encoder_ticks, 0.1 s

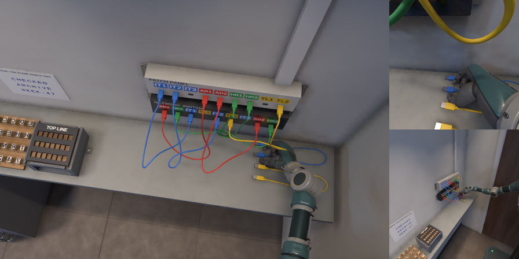R joints 45 20 -13 38 63 -46 -4, 741 -230 871, 11 59 -80, 98 -18 0, 15, tips 15 26 124, 15 68 125, 7 44 74, -10 40 67, -21 39 59. Torso joints 789. Base. Camera 307 -56 2076, 38 6 -93, 15 -99 0
2565,2281,1905,2477,2768,1524,2001,15,15,26,124,15,68,125,7,44,74,-10,40,67,-21,39,59,789,0,0,2048

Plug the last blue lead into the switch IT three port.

2568,2273,1907,2456,2772,1536,1986,15,15,25,124,15,68,125,7,44,74,-10,40,67,-21,39,59,789,0,0,2048
